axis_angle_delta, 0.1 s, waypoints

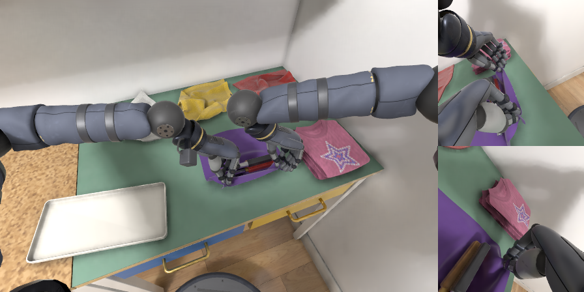R 457 -130 865, -24 -12 -96, 41 -91 1, 0, tips 14 40 125, 19 51 126, 3 48 126, -13 47 122, -28 49 109. L 393 10 865, -24 -12 -96, -41 91 -1, 0, tips 13 -41 124, 23 -49 125, 6 -51 127, -13 -47 122, -27 -49 109. Base. Head 5 52. Camera 125 6 1341, 61 5 -79, 9 -100 0

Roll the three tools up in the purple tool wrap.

right position: 1.5 0.6 0.5; rotation: -0.47 0.88 0.00 5.8; gripper: 0.0; thumb: 0.5 3.1 -1.5; index: 0.0 -1.8 -0.8; middle: 0.1 -0.9 -0.5; ring: 0.0 0.0 0.0; little: 0.0 0.1 0.0
left position: 1.5 0.6 0.5; rotation: -0.43 0.90 -0.01 5.7; thumb: 0.5 -3.0 -1.5; index: -0.4 1.7 -0.8; middle: -0.1 1.1 -0.6; ring: 0.0 -0.1 0.0; little: 0.0 -0.1 0.0
head: -0.6 -0.4
